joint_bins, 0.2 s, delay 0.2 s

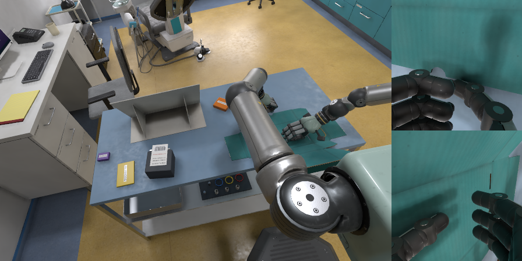R joints 82 41 -115 102 -20 13 59, 491 -7 28, 0 74 -68, -2 68 74, 26, tips 0 -18 142, 23 26 146, 0 25 147, -23 26 147. L joints 91 8 -127 53 -41 32 60, 682 44 19, 2 -34 -94, -1 94 -34, 0, tips 0 2 146, 23 -11 108, 0 -11 108, -23 -11 108. Torso joints 780. Base. Camera -44 410 893, 62 1 -78, -14 -98 -13

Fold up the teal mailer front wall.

128 128 128 128 128 128 128 145 128 128 128 128 128 128 128 128 128 128 128 128 134 133 131 138 124 125 130 1 128 127 127 128 128 128 128 128 128 128 128 128 128 128 128 128
